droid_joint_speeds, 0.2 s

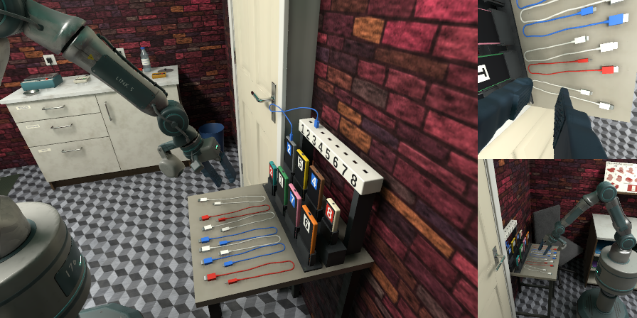R joints -7 28 114 1 14 -60, 619 69 877, 41 5 -91, -84 41 -36, 35. Torso joints 104. Base. Camera 559 -602 1360, 15 84 -52, 97 -22 -6

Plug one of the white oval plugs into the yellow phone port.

[0.00, 0.31, -0.23, 0.02, 1.06, -1.21, 0.61, 0.000, 0.000, 0.000, 0.00]
